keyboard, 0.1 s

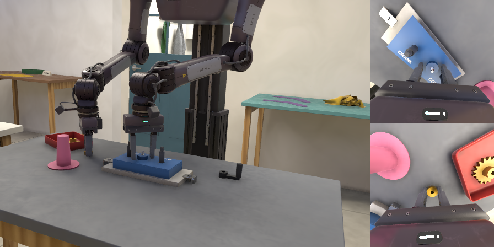R -311 347 1097, 1 100 0, -37 0 93, 26. L -111 307 958, 0 100 0, -94 0 -34, 46. Base. Camera 362, 1 21 98, 100 -5 0

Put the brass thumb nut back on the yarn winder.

R> d1 r4 s1 x26 L> r5
